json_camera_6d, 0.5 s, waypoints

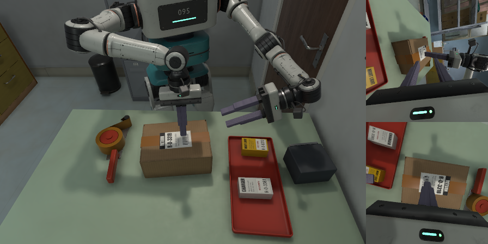R 1 33 804, 7 83 55, -100 8 0, 0. L 147 -14 762, -92 31 25, -40 -63 -67, 50. Base. Camera 736, -6 -70 -71
{"right": {"position": [0.001, 0.033, 0.804], "rotation": [0.038, 0.548, -0.836, -0.997, 0.076, 0.005], "gripper": 0.000}, "left": {"position": [0.147, -0.014, 0.762], "rotation": [0.054, 0.708, -0.704, -0.396, -0.632, -0.666], "gripper": 0.050}, "base": [0.000, 0.000, 0.000]}

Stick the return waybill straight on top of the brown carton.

{"right": {"position": [-0.070, -0.016, 0.751], "rotation": [0.037, 0.546, -0.837, -0.997, 0.077, 0.006], "gripper": 0.060}, "left": {"position": [0.146, -0.016, 0.761], "rotation": [0.053, 0.708, -0.704, -0.396, -0.633, -0.666], "gripper": 0.050}, "base": [0.000, 0.000, 0.000]}
